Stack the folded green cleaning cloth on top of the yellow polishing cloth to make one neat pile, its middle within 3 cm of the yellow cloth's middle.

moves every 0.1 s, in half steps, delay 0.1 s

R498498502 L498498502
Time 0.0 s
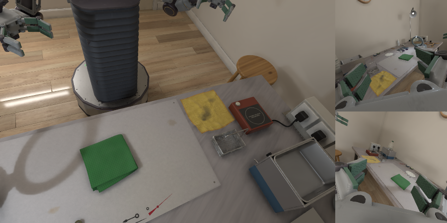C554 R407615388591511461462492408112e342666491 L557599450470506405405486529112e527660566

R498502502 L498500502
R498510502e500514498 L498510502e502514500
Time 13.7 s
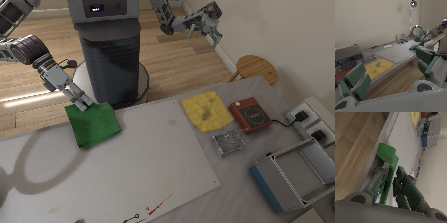C554 R445651357570560461533424444020e323658427 L557634450470506405405486529112e527695566

R549438477500502500500
R562442479
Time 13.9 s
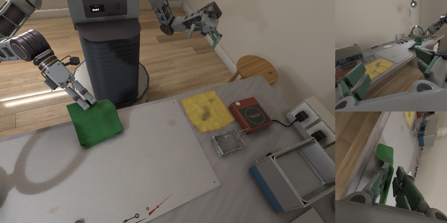C554 R449644354570560461533425443020e330657422 L557634450470506405405486528112e527695566

R576450481498502500500
R587458486498504498500
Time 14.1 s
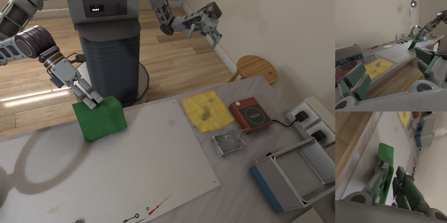C554 R459637351569560461533425443020e344655413 L557634450470506405405486528112e527695566

R594470495e596494466
R599480502500504498500
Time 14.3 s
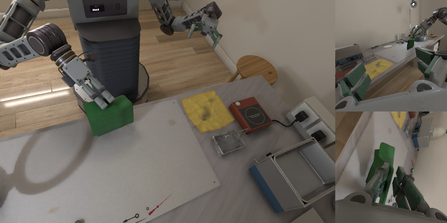C554 R470634350569560460532425443020e354654410 L557634450470506405405486528112e527695566

R602486508
R603488514498502498500
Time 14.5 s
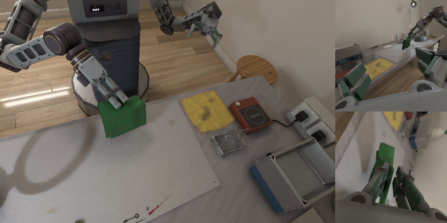C554 R479633351569560459531425442020e359653408 L557634450470506405405486528112e527695566

R601490516498502498500
R600490518498502498500
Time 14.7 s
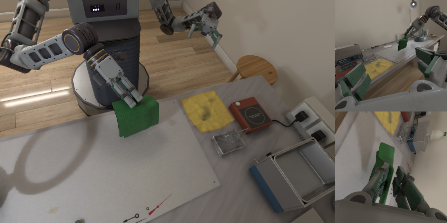C554 R493632353568560458531425442020e373650406 L557634450470506405405486528112e527695566

R600492520498502498500e589488500
R600492522498502498500
